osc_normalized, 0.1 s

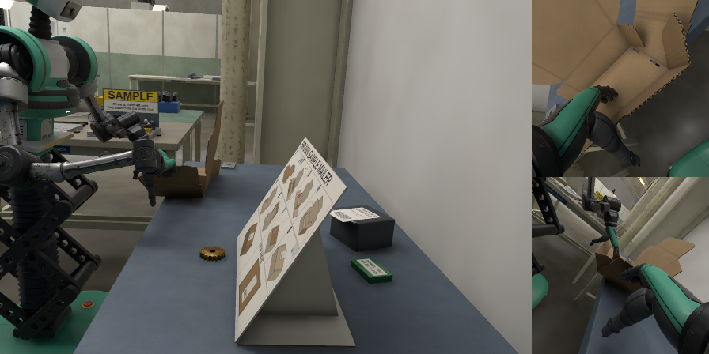R 429 -240 875, 3 43 -90, 3 90 43, 96, tips 15 -12 123, 21 106 124, 4 106 125, -12 107 122, -27 101 104. L 363 51 813, -5 1 -100, -99 14 5, 96, tips 15 21 118, 21 -114 119, 5 -111 118, -12 -116 116, -28 -112 97. Base. Camera 660 -1420 1232, 6 96 -26, 100 -5 6

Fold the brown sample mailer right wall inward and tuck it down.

[0.014, 0.016, 0.005, 0.022, 0.041, -0.028, -1.00, 0.000, 0.000, 0.000, 0.000, 0.000, 0.000, 0.000, 0.000, 0.000, 0.002, -0.009, 0.000, 0.000, 0.000, 0.000, 0.000, 0.000, 0.000, 0.000, 0.000, 0.000, -1.00, 0.000, 0.000, 0.000, 0.000, 0.000, 0.000, 0.000, 0.000, 0.000, 0.000, 0.000, 0.000, 0.000, 0.000, 0.000, 0.000, 0.000, 0.000]
